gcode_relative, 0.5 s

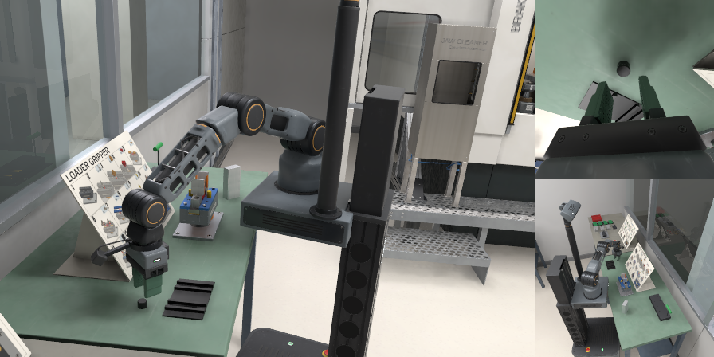R 252 563 911, 0 0 -100, 86 -51 0, 40. Base. Camera -263 1348 1516, 28 -89 -34, -94 -32 6

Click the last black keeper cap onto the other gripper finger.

G91 G1 X1.2 Y2.5 Z-19.9 A0.1 B-0.5 C0.0 S35.9
